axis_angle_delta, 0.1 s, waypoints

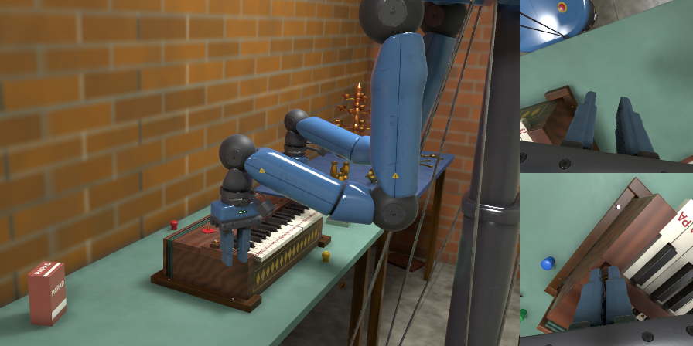R 479 -273 149, 0 0 -100, -78 62 0, 8. L 335 307 186, 0 0 -100, 47 88 0, 26. Base. Camera -230 1257 677, 46 -85 -27, -87 -48 4

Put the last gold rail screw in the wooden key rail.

right position: -0.1 0.0 0.0; rotation: 0.01 0.00 -1.00 27.0; gripper: 0.0
left position: 0.0 0.0 0.0
base: 0.0 0.0 0.0
